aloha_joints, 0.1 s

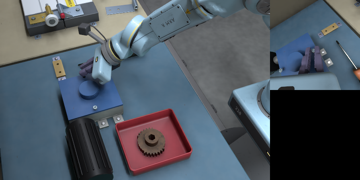R joints -6 35 -38 113 128 28 49, 629 -223 82, 74 -28 -61, -35 -94 0, 10. Torso joints 439. Camera 695 354 698, -22 -58 -78, -94 35 0
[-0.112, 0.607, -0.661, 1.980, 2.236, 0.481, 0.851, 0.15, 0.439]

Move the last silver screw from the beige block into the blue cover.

[-0.114, 0.614, -0.665, 1.982, 2.242, 0.490, 0.844, 0.09, 0.439]
